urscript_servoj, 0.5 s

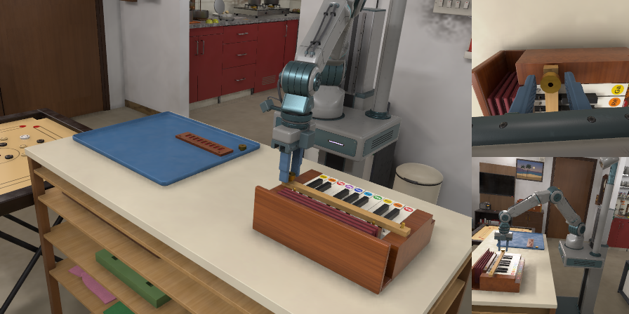R joints -38 44 -21 83 17 56 101, 601 249 116, 2 0 -100, -100 -4 -2, 37. Torso joints 521. Base. Camera 1388 765 551, -69 -60 -39, -67 74 4
servoj([-0.6653, 0.7658, -0.3646, 1.4405, 0.2929, 0.9738, 1.7601])
rq_move(169)
set_torso([0.521])
set_base([0.000, 0.000, 0.0000])

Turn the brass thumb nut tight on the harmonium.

servoj([-0.5076, 0.7379, -0.1111, 1.4441, 0.0791, 0.9439, 0.8384])
set_base([0.000, 0.000, -0.0003])
